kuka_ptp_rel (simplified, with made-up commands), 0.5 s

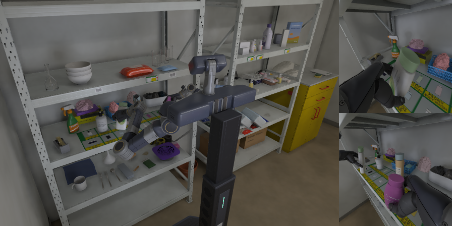R joints 42 55 -57 90 83 -68 15, 523 -54 150, -22 61 -76, 88 46 11, 29, tips 15 25 124, 23 69 125, 6 69 125, -10 43 56, -22 42 51. L joints 62 61 -74 115 16 -91 102, 546 310 152, 54 -15 -83, -47 -87 -15, 63, tips 14 -8 125, 24 -86 125, 6 -86 125, -10 -42 56, -22 -42 51. Torso joints 749. Base. Camera -807 801 942, 74 -48 -47, -55 -84 0

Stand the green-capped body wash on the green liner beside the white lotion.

R: PTP_REL {A1 -15.22, A2 9.61, A3 -1.27, A4 -19.27, A5 -12.87, A6 8.96, A7 14.01}
R: GRIP(14.0)
L: PTP_REL {A1 -21.55, A2 1.33, A3 4.41, A4 -25.80, A5 -10.47, A6 0.25, A7 19.69}
L: GRIP(48.4)
SET_torso({t1 -2.2})
